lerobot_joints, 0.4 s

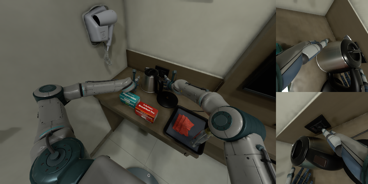R joints 102 -12 27 47 53 -19 22, 705 187 103, 0 95 -32, 85 -17 -50, 23, tips 56 104 75, 27 140 92, 6 144 103, -17 141 94, -40 120 81. L joints 81 72 84 109 28 50 -31, 639 264 94, 68 -60 -43, -34 -77 53, 28, tips 69 -87 87, 31 -129 104, 4 -131 115, -21 -131 104, -46 -111 90. Torso joints 771. Camera 120 37 626, 59 32 -74, 47 -88 0
{"right_j1.pos": 102.2, "right_j2.pos": -12.2, "right_j3.pos": 26.7, "right_j4.pos": 47.5, "right_j5.pos": 52.9, "right_j6.pos": -18.7, "right_j7.pos": 22.4, "right_grip.pos": 25, "right_thumb_x.pos": 55.6, "right_thumb_y.pos": 103.9, "right_thumb_z.pos": 74.5, "right_index_x.pos": 26.7, "right_index_y.pos": 139.6, "right_index_z.pos": 92.0, "right_middle_x.pos": 5.7, "right_middle_y.pos": 144.5, "right_middle_z.pos": 102.9, "right_ring_x.pos": -17.3, "right_ring_y.pos": 141.0, "right_ring_z.pos": 93.5, "right_little_x.pos": -40.0, "right_little_y.pos": 120.0, "right_little_z.pos": 80.8, "left_j1.pos": 81.0, "left_j2.pos": 71.6, "left_j3.pos": 83.5, "left_j4.pos": 108.5, "left_j5.pos": 27.8, "left_j6.pos": 49.9, "left_j7.pos": -30.7, "left_grip.pos": 30, "left_thumb_x.pos": 68.7, "left_thumb_y.pos": -87.2, "left_thumb_z.pos": 87.1, "left_index_x.pos": 31.4, "left_index_y.pos": -128.7, "left_index_z.pos": 103.8, "left_middle_x.pos": 4.1, "left_middle_y.pos": -130.9, "left_middle_z.pos": 114.6, "left_ring_x.pos": -21.1, "left_ring_y.pos": -131.0, "left_ring_z.pos": 103.7, "left_little_x.pos": -45.6, "left_little_y.pos": -111.1, "left_little_z.pos": 89.6, "t1.pos": 771.0}

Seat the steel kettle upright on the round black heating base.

{"right_j1.pos": 106.5, "right_j2.pos": -5.6, "right_j3.pos": 40.5, "right_j4.pos": 65.2, "right_j5.pos": 45.2, "right_j6.pos": 15.5, "right_j7.pos": 10.9, "right_grip.pos": 28, "right_thumb_x.pos": 55.6, "right_thumb_y.pos": 104.3, "right_thumb_z.pos": 74.8, "right_index_x.pos": 26.7, "right_index_y.pos": 139.8, "right_index_z.pos": 91.8, "right_middle_x.pos": 4.2, "right_middle_y.pos": 149.5, "right_middle_z.pos": 97.0, "right_ring_x.pos": -17.4, "right_ring_y.pos": 141.2, "right_ring_z.pos": 93.8, "right_little_x.pos": -40.0, "right_little_y.pos": 119.6, "right_little_z.pos": 81.2, "left_j1.pos": 88.7, "left_j2.pos": 72.2, "left_j3.pos": 81.1, "left_j4.pos": 99.3, "left_j5.pos": 56.8, "left_j6.pos": 51.2, "left_j7.pos": -71.1, "left_grip.pos": 35, "left_thumb_x.pos": 68.6, "left_thumb_y.pos": -87.4, "left_thumb_z.pos": 86.7, "left_index_x.pos": 31.5, "left_index_y.pos": -129.3, "left_index_z.pos": 103.4, "left_middle_x.pos": 5.7, "left_middle_y.pos": -138.2, "left_middle_z.pos": 108.7, "left_ring_x.pos": -20.7, "left_ring_y.pos": -131.0, "left_ring_z.pos": 103.6, "left_little_x.pos": -46.2, "left_little_y.pos": -110.8, "left_little_z.pos": 89.9, "t1.pos": 771.3}
